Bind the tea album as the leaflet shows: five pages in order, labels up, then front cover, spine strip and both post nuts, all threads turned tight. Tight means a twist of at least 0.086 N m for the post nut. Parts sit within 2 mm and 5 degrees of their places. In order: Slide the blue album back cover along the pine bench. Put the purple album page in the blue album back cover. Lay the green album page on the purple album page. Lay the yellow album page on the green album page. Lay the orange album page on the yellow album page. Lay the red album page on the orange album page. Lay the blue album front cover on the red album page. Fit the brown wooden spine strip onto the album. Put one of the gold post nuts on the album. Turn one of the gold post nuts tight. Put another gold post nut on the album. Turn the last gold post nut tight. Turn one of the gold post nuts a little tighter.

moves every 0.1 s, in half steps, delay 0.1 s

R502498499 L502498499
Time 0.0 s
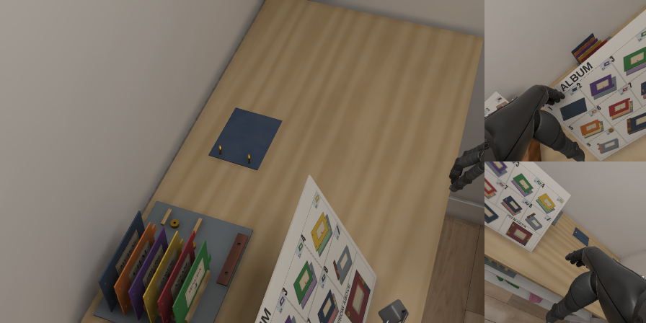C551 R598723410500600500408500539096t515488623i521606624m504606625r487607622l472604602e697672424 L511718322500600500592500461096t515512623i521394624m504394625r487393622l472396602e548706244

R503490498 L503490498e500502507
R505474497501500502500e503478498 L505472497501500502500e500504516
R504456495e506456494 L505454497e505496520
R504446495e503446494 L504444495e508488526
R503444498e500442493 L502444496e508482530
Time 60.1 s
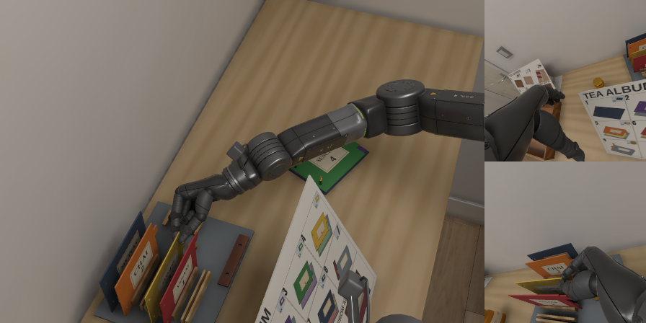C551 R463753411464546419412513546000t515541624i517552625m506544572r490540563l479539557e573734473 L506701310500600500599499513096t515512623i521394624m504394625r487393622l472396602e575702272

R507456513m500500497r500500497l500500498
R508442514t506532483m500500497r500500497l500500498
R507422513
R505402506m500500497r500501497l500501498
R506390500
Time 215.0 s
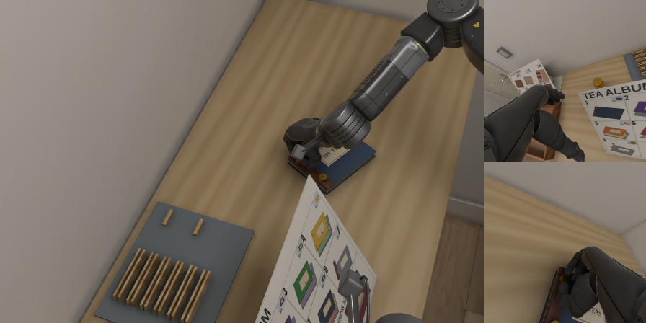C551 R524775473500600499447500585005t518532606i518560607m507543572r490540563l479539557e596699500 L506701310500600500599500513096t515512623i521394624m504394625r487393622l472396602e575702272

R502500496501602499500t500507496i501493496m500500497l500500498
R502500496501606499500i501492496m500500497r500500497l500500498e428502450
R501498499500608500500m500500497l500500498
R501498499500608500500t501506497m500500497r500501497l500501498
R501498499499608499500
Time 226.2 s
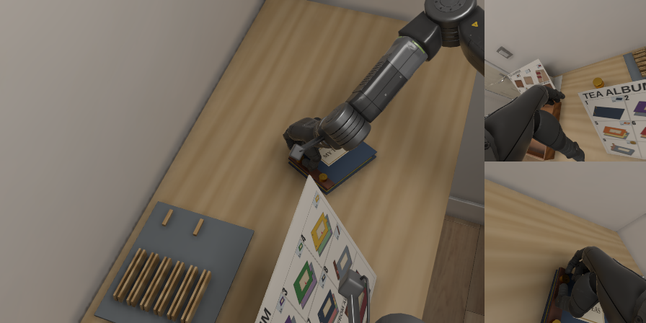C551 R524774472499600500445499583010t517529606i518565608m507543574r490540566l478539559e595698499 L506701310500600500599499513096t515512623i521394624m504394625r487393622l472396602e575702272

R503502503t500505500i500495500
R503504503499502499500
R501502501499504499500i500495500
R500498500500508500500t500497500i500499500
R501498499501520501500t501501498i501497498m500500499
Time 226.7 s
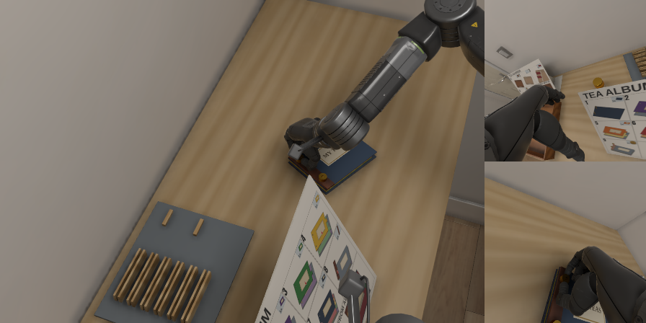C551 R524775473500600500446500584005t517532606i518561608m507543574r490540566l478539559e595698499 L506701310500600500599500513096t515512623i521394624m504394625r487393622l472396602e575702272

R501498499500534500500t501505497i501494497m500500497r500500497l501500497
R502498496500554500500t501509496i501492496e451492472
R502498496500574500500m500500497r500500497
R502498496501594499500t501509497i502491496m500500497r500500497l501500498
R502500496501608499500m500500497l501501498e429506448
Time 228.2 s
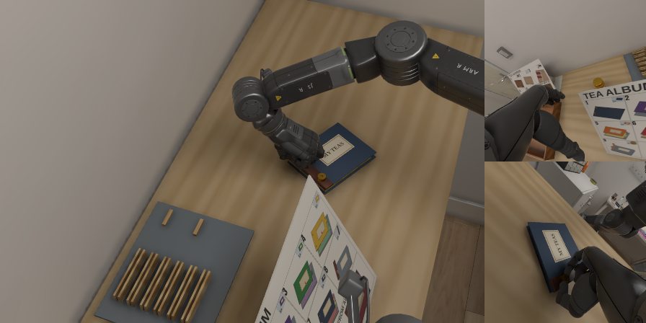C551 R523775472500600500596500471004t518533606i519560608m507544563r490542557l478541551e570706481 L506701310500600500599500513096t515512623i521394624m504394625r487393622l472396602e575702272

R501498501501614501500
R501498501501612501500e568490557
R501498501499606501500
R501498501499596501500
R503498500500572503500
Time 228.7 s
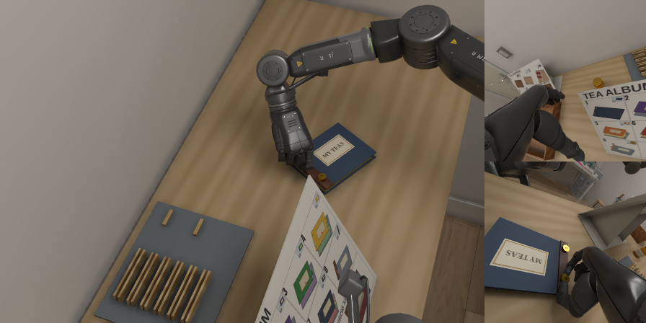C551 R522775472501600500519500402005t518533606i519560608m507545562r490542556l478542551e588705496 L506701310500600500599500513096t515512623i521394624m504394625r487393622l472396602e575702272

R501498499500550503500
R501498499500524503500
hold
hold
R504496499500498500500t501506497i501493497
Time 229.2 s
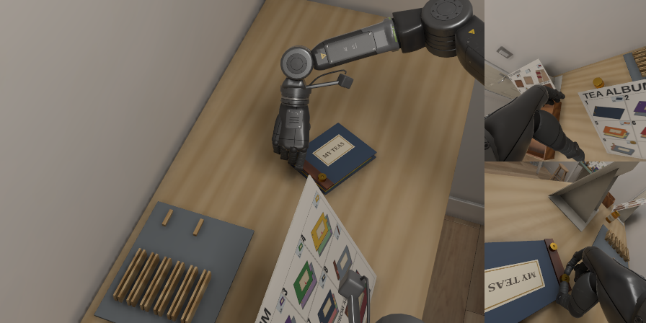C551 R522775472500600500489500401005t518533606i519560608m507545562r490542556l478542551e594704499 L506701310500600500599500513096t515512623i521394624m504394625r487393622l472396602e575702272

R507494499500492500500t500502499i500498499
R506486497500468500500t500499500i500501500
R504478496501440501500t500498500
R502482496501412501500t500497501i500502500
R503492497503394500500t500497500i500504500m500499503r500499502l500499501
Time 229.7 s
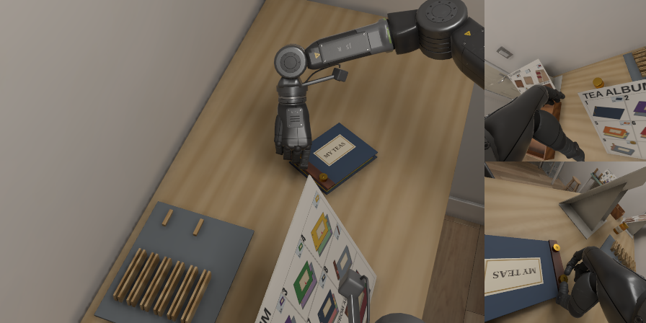C551 R523773472499600500519500402007t518531606i519561608m507545562r490542556l478542551e586705495 L506701310500600500599500513096t515512623i521394624m504394625r487393622l472396602e575702272

R503498494501388499500i499503500m500498507r501497503l501497503
R504498496501384499500m500499508r500499506l501498505e431496441
R506498497501384499500i499501500m500500506r500500504l500499503
R504496499501382499500m499500505r500500503l500500502
R504496499501384499500r500500502l500500502
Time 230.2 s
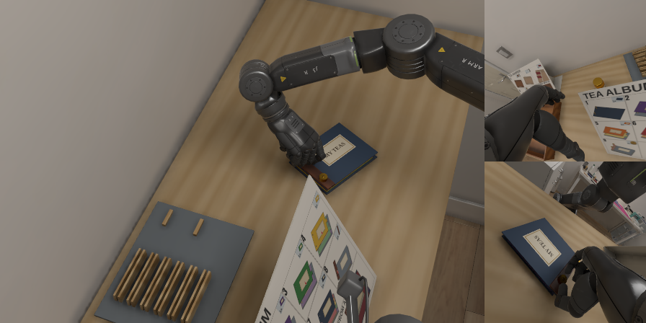C551 R523773472499600499589500455010t518529606i518565608m507544571r490541562l479539556e573705484 L506701310501600500599499513096t515512623i521394624m504394625r487393622l472396602e575702272

R504496499503386500500r500500502
R506498500503384500500r500500502l501500502e500466500
R504498502501386501500r500500502
R504496502501386499500r500500502l500500502
R503498500501384499500e528478526
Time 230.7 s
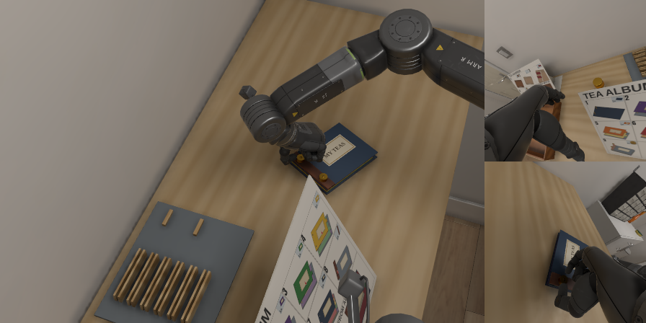C551 R524773472499600500584501555010t518529606i518565608m506543574r490540565l479539558e571699482 L506701310500600500599500513096t515512623i521394624m504394625r487393622l472396602e575702272

R503498500500386500500l500500501
R503496500500386500500
R501496501500388500500
R501498501500388500500
R501504501501394501500
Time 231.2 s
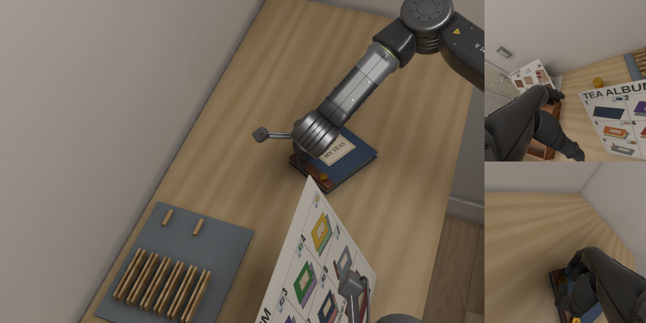C551 R524773473500600500495500600010t518529606i518565608m506543574r490540566l479539560e583695492 L506701310501600500599499513096t515512623i521394624m504394625r487393622l472396602e575702272

R500510500501408501500
R501506499501446501500
R501500499499480501500
R500498500499498501500
hold
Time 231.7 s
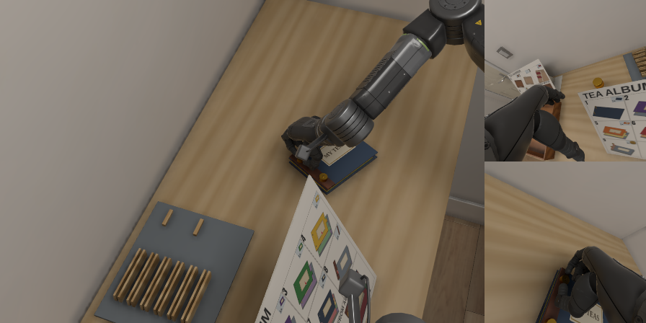C551 R524774473500600500436500577010t518529606i518565608m506543574r490540566l479539560e597698501 L506701310500600500599500513096t515512623i521394624m504394625r487393622l472396602e575702272

hold
R503500500t500505501i501495500
R506502500
R504502499500502500500i500494500
R503500500500506500500t500498499i500499499
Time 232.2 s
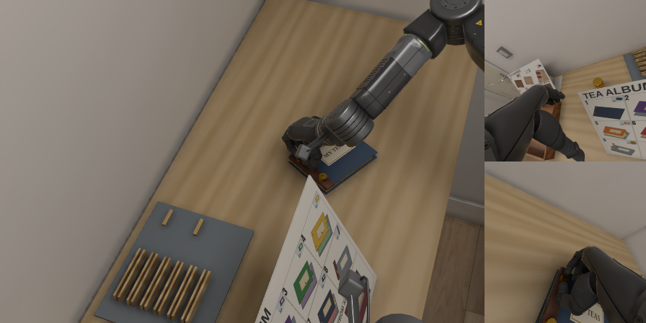C551 R524775473500600500436500577005t518532607i518562608m506543574r490540566l479539560e598698501 L506701310500600500599500513096t515512623i521394624m504394625r487393622l472396602e575702272

R501498499500512500500t500503497i501494497m500500499r500500499l500500499
R501498499500522500500t501510494i502489493m500500497r500500497l501500497
R503498497500540500500t502515493i503485492
R503498497500560500500i503486492m501500497r500500497l501501497
R502500496500580500500t501516493i503484492m501500497r500500497l501500497
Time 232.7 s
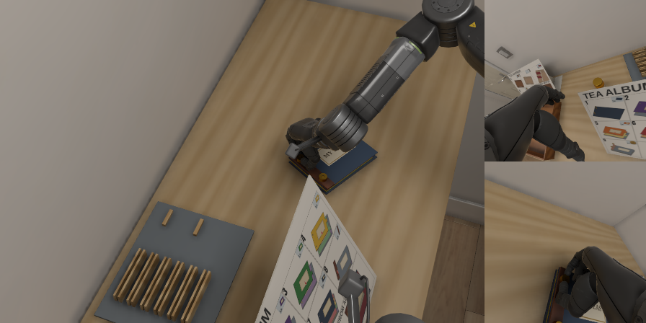C551 R524775473500600500455500589004t519533606i518560608m506543571r490540563l479539557e594698499 L506701310500600500599500513096t515512623i521394624m504394625r487393622l472396602e575702272

R500500497500594500500i503484491m500500497r500500497l500500498e428492453
R500500497500602500500t501515492m500500497r500500497l500500498
R500500497500602500500m500500497r500500497l500500498
R502500496500602500500
R502500496499602499500m500500497r500501498l500501498
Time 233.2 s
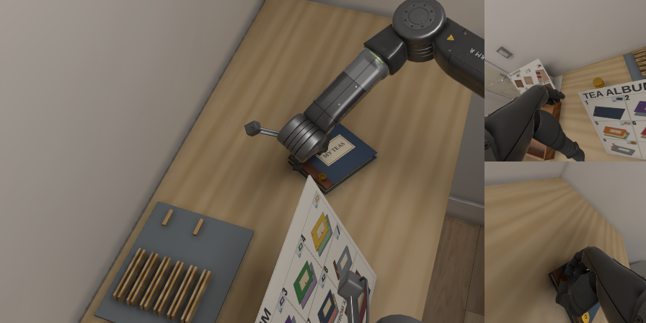C551 R524775473499600500538500592004t518533606i518560608m507543566r490540559l479539553e577698488 L506701310501600500599499513096t515512623i521394624m504394625r487393622l472396602e575702272

R500500497499602499500
R499500496500604500500
R499500496499602501500m500501499r499501499l500501499
R499500499499602501500e489514488
R499500499499602501500
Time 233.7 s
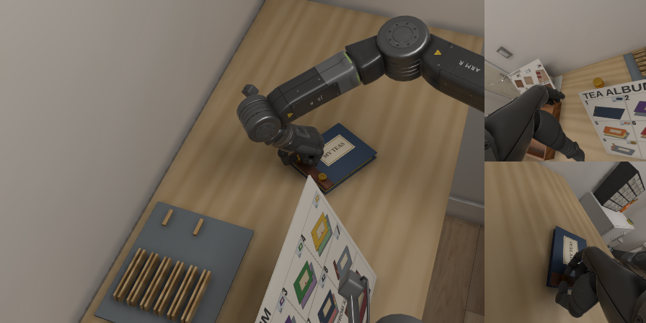C551 R524775472500600500597500525004t519533606i518560608m507544563r490541557l478541551e570703481 L506701310500600500599500513096t515512623i521394624m504394625r487393622l472396602e575702272

R499500499499602501500m500501500r500501499l500501500
R497500500499604501500
R499500501500604500500
R499500501501604501500
R499502501500604503500
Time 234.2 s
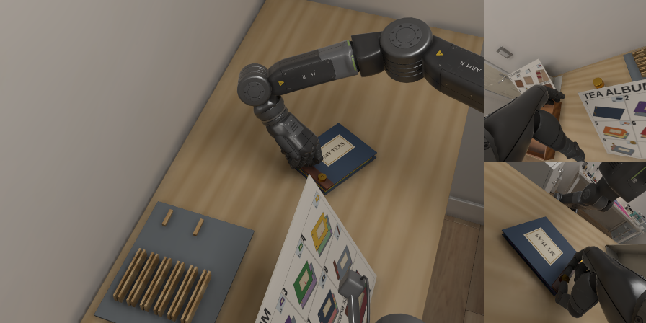C551 R523775472501600500578500438005t519533606i518560608m507545563r490542556l478542551e572706483 L506701310500600500599500513096t515512623i521394624m504394625r487393622l472396602e575702272

R499502501500602503500
R500502503499600501500
R501502501499592501500
R501502501500578503500e565488540
R500502500501562501500
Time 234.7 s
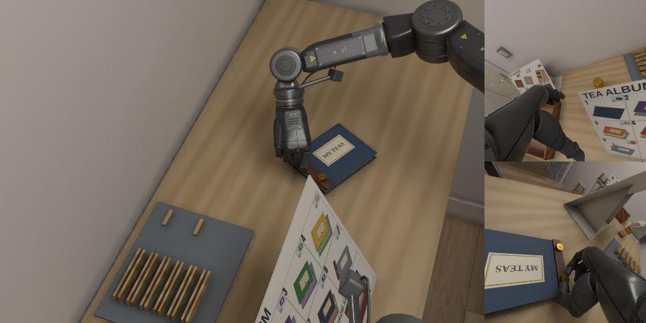C551 R523775472500600500504500400005t519533606i518560608m507545563r490542556l478542551e589706496 L506701310500600500599500513096t515512623i521394624m504394625r487393622l472396602e575702272

R500502500500544500500
R501502499499524501500
hold
R501502499501502501500
hold
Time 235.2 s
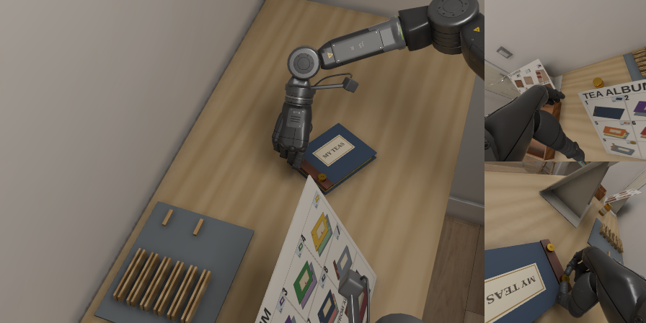C551 R522775472500600499477499403005t518533606i518560608m507545563r490542556l478542551e598704501 L506701310500600500599500513096t515512623i521394624m504394625r487393622l472396602e575703272

hold
R504498499501498501500t500508497i502491496
R508494500501492501500t500500499i500499500
R508486500503468500500t500499500i500501500
R504480499503440500500t500498500i499502499
R502484496500412500500t500497500i500502499
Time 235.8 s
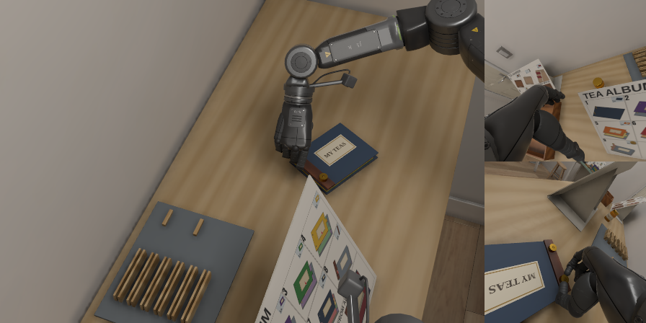C551 R523774473500600501492501400006t518532606i518561608m507545563r490542556l478542551e597704500 L506701310500600500599500513096t515512623i521394624m504394625r487393622l472396602e575703272

R502492496500392500500i499504500m500499503r500499502l500499502
R502496496501386499500t499498500m500500506r500499504e410502437
R503496497501382499500m500500506r500497505l501498505
R504496499501382499500m500500506r500499506l501499503
R506498497501380499500m500499505l501498503
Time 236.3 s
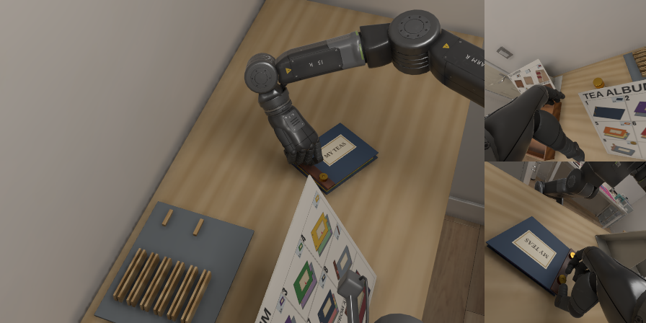C551 R524773472499600500578500437011t518529606i517565608m507545569r490540561l478540555e577705488 L506701310500600500599500513096t515512623i521394624m504394625r487393622l472396602e575702272

R504496499503382500500m500499504r500501503l501499503
R504496499503382500500r500500502e482480484
R503496500503380500500r500500502l500500502
R503498500501380499500
R503498500501384499500l500500501
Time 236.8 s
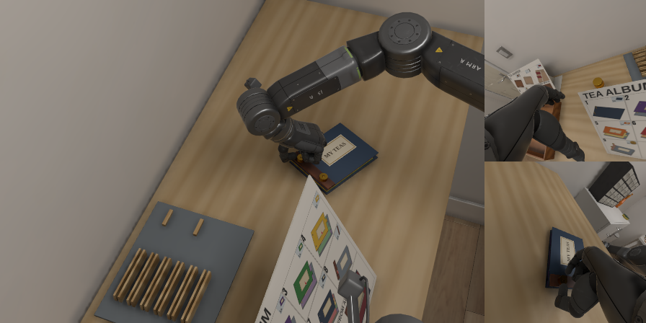C551 R524773472499600500592501538011t518529606i517565608m507543574r490540566l479539559e571702482 L506701310501600500599499513096t515512623i521394624m504394625r487393622l472396602e575703272

R504498502500384500500
R504496502500386500500
R503496500500384500500e550480541
R501498501503382500500
R501498501501384501500
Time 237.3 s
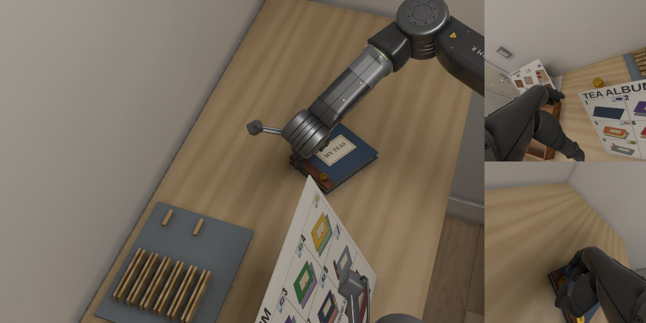C551 R524773473500600500512500599011t518529606i517565608m507543574r490540566l479539559e579697490 L506701310500600500599499513096t515512623i521394624m504394625r487393622l472396602e575702272

R503504500500394500500
R501508499500410500500
R500508500501446501500
R500502500501480501500
hold
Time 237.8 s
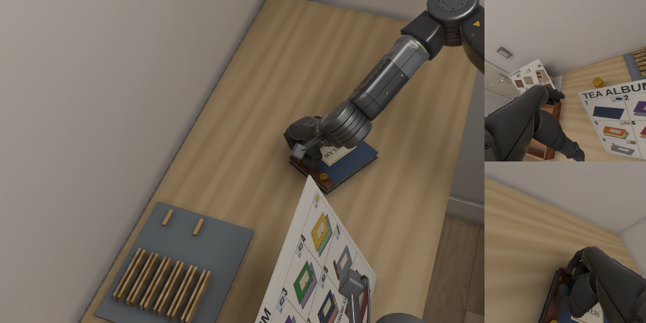C551 R524774473500600501441499581011t518529606i517565608m507543574r490540566l479539559e596698500 L506701310500600500599500513096t515512623i521394624m504394625r487393622l472396602e575702272

hold
hold
R504500502499502501500t500505501i501495500
R506502503
R504502502499502499500t500504500i501495500
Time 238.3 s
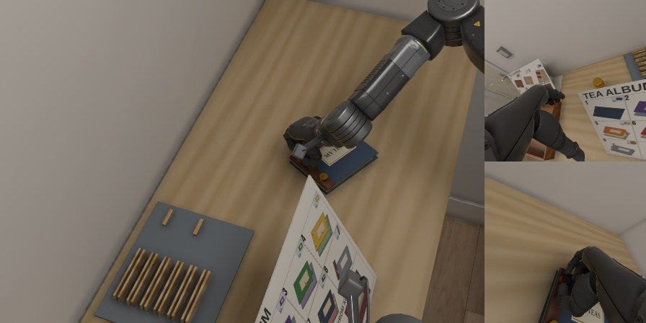C551 R524775473499600500441500581007t518531607i518562608m507543574r490540566l479539559e597699500 L506701310500600500599500513096t515512623i521394624m504394625r487393622l472396602e575702272

R503500500499506499500t500497500i500495500
R501498499500512500500t500503497i500495497m500500499r500500499l500500499
R503498497500522500500t501510494i502490493m500500497r500500497l500500498
R503500497500540500500t502516492i503487491l501500497
R503500497500558500500m500500497r500500497l501501497e448494472
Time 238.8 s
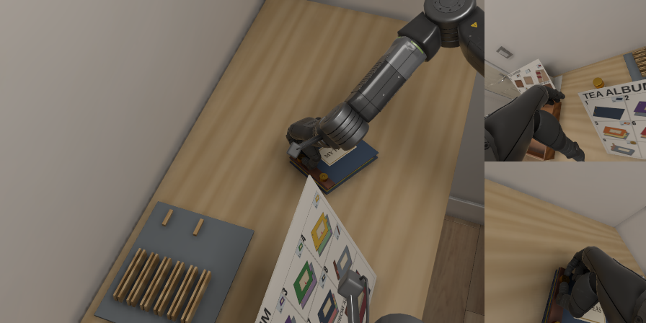C551 R525775473500600499452501588004t517532606i518560608m507543572r490540564l478539558e595699499 L506701310500600500599500513096t515512623i521394624m504394625r487393622l472396602e575702272

R502502496500572500500t502516492i503484491m500500497r500500497
R500502497500578500500m500500497r500500497l501501498
R500502497500580500500m500500497r500500497l500500498
R500504497500580500500e450500462
R500504497499582499500m500500497r500501497l500500498
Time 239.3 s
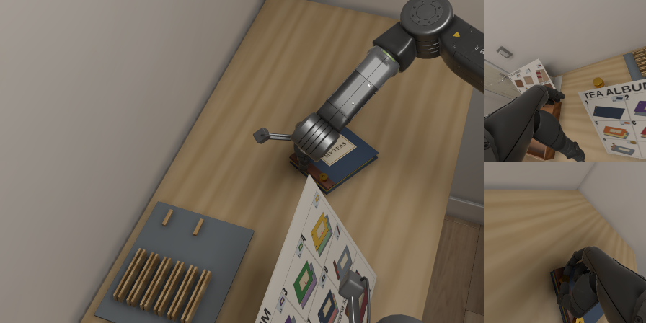C551 R525775473499600500516500599004t515533606i520560608m507544567r490540560l479540554e582698491 L506701310500600500599500513096t515512623i521394624m504394625r487393622l472396602e575702272

R500504497499580499500
R500504497499578499500
R500504497499572499500t507515492i502483490m500501498r500501498l500501499
R500502497500560500500
R499502499500546500500
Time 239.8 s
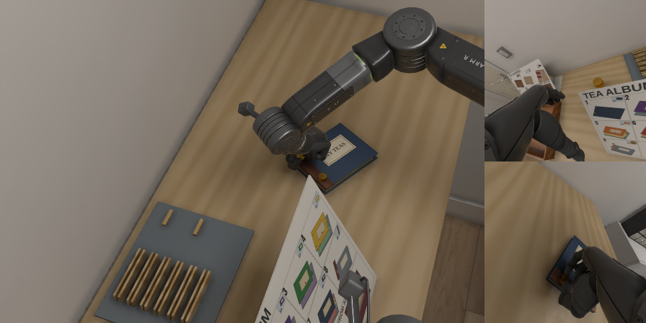C551 R525775472500600500574500567003t515533606i518560608m507544564r490542557l479541552e573700484 L506701310500600500599500513096t515512623i521394624m504394625r487393622l472396602e576702272

R500502500500526500500m500501499r499501499l500501499
hold
hold
R498498507499498501500t504511495i503488493
R497494511499492501500t501504499i501496498
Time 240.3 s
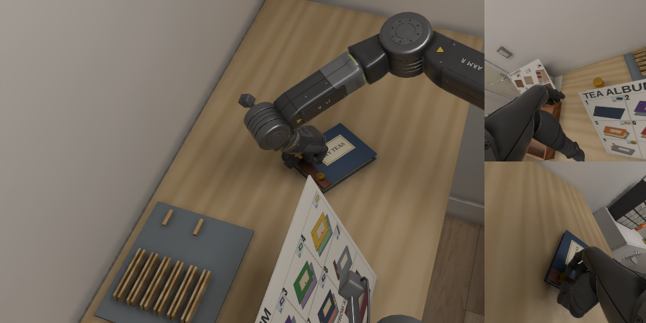C551 R524775472500600500584500555004t516534606i518559608m507545563r490543556l478542551e571702482 L506701310500600500599500513096t515512623i521394624m504394625r487393622l472396602e576702272

R497486508500468500500t499499500i499500500
R500478503500444500500t498498500i498501500
R503482500500438500500t499497500i499503500
R504490499500440500500t500496500i500504500m500500501r500500501l500500501
R503496500501436501500i499505499m500499505r500499502l501498503
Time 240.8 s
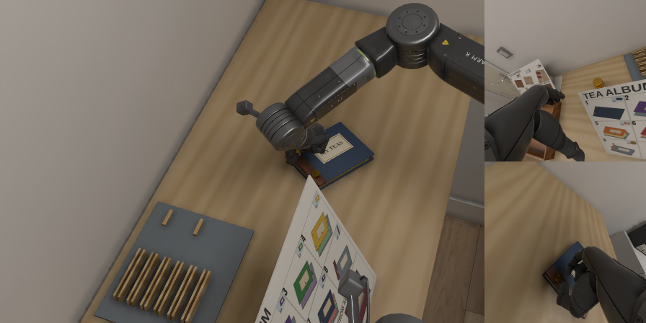C551 R524772474500600500553500585007t516531606i518562608m507545563r490542556l478542551e575699486 L506701310500600500599500513096t515512623i521394624m504394625r487393622l472396602e576702272

R500498500501436501500m500498507r500498506l501498505
R501498499500458500500t501499501i500502500m500498508r500499504l500499503e515490513
R503498497500484500500m500500506r500499506l501498503
Rl501499503
R501496499m500500502r500500504
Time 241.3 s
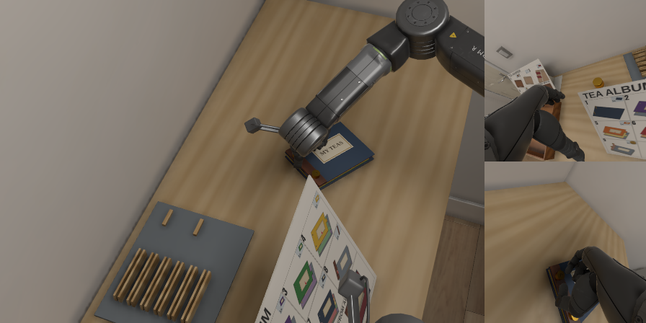C551 R524773474500600500524500597010t517529606i518565608m507543572r490540563l479539556e579697489 L506701310501600500599499513096t515512623i521394624m504394625r487393622l472396602e575702272

Rr500500502l500500502
R498498504
R494498511r500500501l500500501
R493502513
R496506507
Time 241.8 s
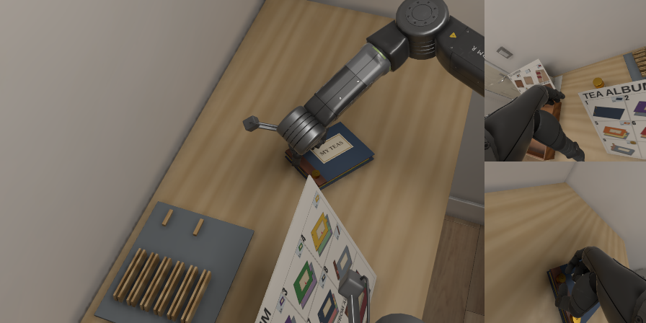C551 R523773476500600500524500597010t517529607i518565608m507543574r490540566l479538559e579697489 L506701310500600500599500513096t515512623i521394624m504394625r487393622l472396602e575702272

R499508501
hold
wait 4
R503496497
hold
hold
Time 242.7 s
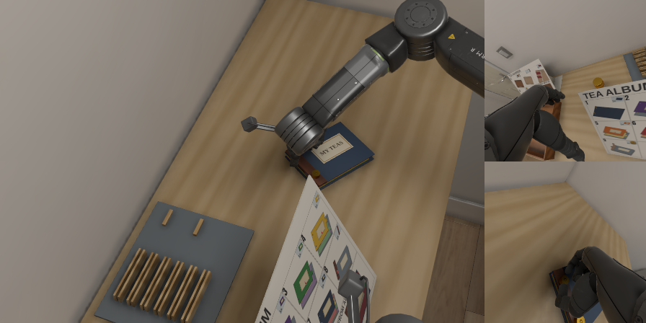C551 R522774476500600500524500597010t517529607i518565608m507543574r490540566l478539559e579698489 L506701310500600500599500513096t515512623i521394624m504394625r487393622l472396602e575702272

hold
R501500499t500505500i500495500
R501502499
R501502499500502500500i500495500
Rt501497500i501495500
R503498500500506500500t501500498i501497498
R501500499500508500500t501508496i502492495m500500498r500500497l500501498
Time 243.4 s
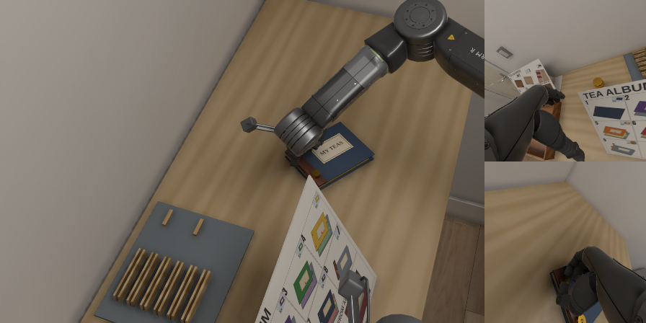C551 R522775476500600500525500597005t517532607i518560609m507543574r490540566l478539559e578698489 L506701310500600500599500513096t515512623i521394624m504394625r487393622l472396602e575702272

R502500496500508500500t501515493i502488492m500500497l501500497
R500500497500508500500t501515493i502486492m500500497r500500497l501501497
R501502499t502516492i503484491m500500497r500500497l501501497
Rm500500497r500500497
R503502500500504500500m500500497r500500497l500500498
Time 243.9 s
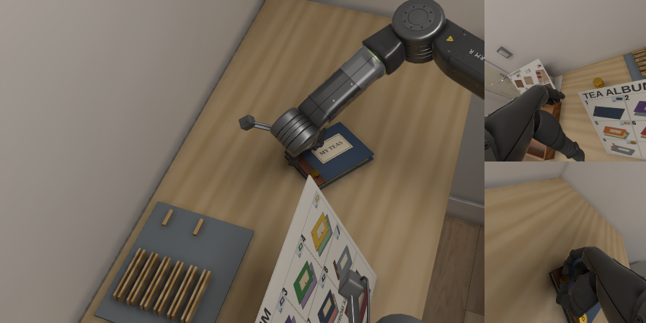C551 R522775476500600500532500595003t517533606i524559608m507543570r490540562l479540556e577698488 L506701310500600500599500513096t515512623i521394624m504394625r487393622l472396602e575702272

R504502499500508500500t503515493m500500497r500501497l500500498
R504504499500508500500
R504504499500508500500t505515492i500484490m500500497r500501497l500501498
hold
hold
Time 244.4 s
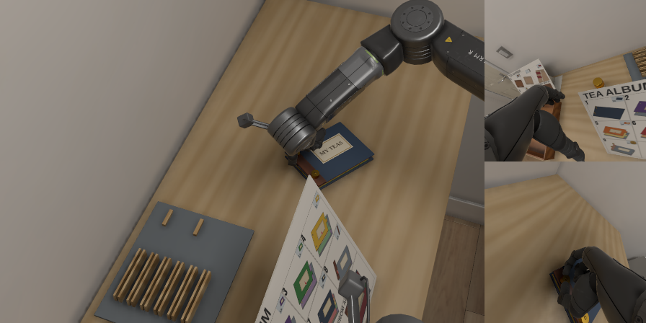C551 R522775476499600500536500593003t515533606i520560608m507543566r490541558l479540552e577699487 L506701310500600500599500513096t515512623i521394624m504394625r487393622l472396602e575702272

Rm500501498r500501499l500501499
R506502497t504511495i503487493m500501499
R506500497t502504498i501495498
R507496499500496500500t499500500i499500500m500499501r500499500l500499501
R506488500500490500500t499498500i499502500
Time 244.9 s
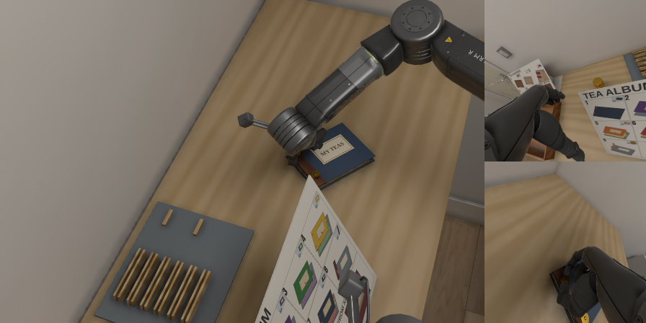C551 R522775476499600500537500593004t517533606i519560608m507544563r490542556l478542551e577699488 L506701310500600500599500513096t515512623i521394624m504394625r487393622l472396602e575702272

R503480500500486500500t499497501i499502500
R501482499500484500500t500497501i500503500
R501490499500482500500t500498500i499504500m500500504r500499504l500500502
R501498499500482500500t501499499m500500506l501499503
R501498499500484500500t502499500i500501499m500500506r499501505
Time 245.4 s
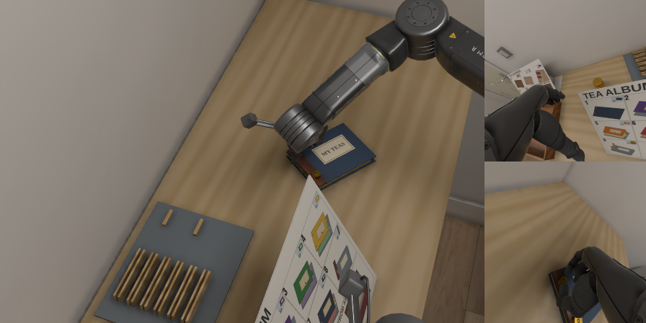C551 R522772476500600500525500597009t516530607i518564609m507543565r490541558l478541552e579697490 L506701310500600500599500513096t515512623i521394624m504394625r487393622l472396602e575702272

R501496499500490500500m499500506r500500505l501499505
hold
Rr500499503l500500504
R503498497m500501501r500500502
hold
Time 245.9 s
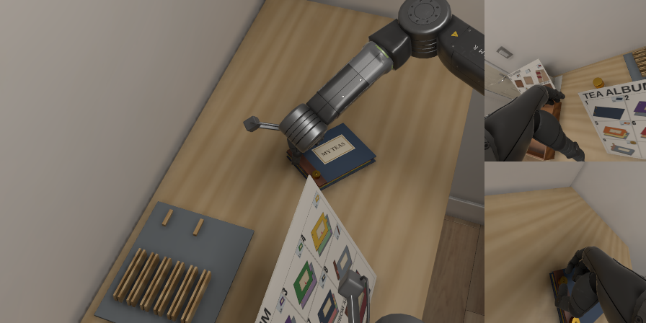C551 R522772476500600499518501598010t517529607i518565608m506543573r490540565l478539559e580697491 L506701310500600500599500513096t515512623i521394624m504394625r487393622l472396602e575702272

R504502499
R506508500503500500500
R507510499
hold
hold
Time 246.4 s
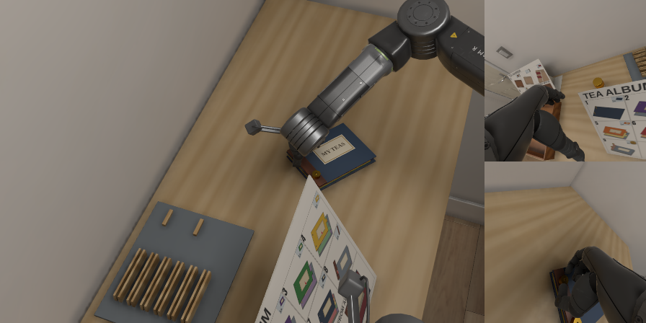C551 R523774476500600501518499598011t517529607i518565608m506544574r490540566l478539560e580698490 L506701310500600500599500513096t515512623i521394624m504394625r487393622l472396602e575702272

hold
R501500499t500505500i500495500
R501502499
R501502499501502501500i501495500
Rt500497500i501495500
R503498500500506500500t500500499i500497499
